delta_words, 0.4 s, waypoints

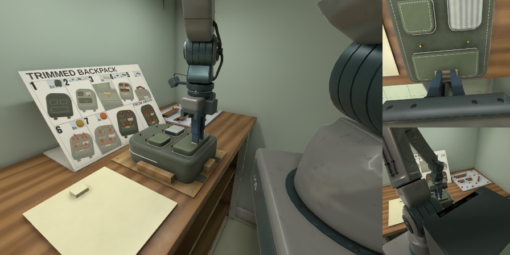R 24 222 441, 0 100 0, 50 0 87, 16. Base. Camera 324, 1 40 92, 100 -3 0

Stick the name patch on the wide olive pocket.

R up 28 tipaway 0 open 40
